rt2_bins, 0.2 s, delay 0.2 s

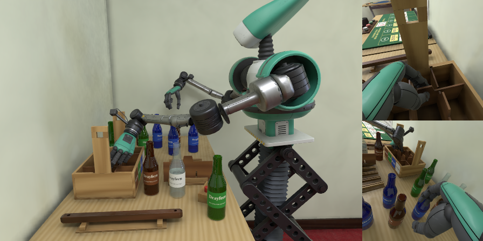R 410 -411 1015, -8 32 -95, 81 57 12, 42, tips 15 18 124, 24 75 125, 6 75 125, -10 41 66, -22 39 60. L 664 125 881, 52 7 -85, 9 -100 -3, 2, tips 15 -37 124, 23 -54 126, 6 -55 125, -10 -43 56, -22 -42 51. Base. Camera 419 985 1238, -4 -98 -21, -100 4 -1

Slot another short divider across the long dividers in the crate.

0 128 128 128 128 128 128 143 128 128 128 128 128 128 128 128 128 128 128 128 128 128 128 128 128 139 128 128 126 214 128 132 128 128 123 128 128 124 128 128 129 130 128 128 128 128 128 128
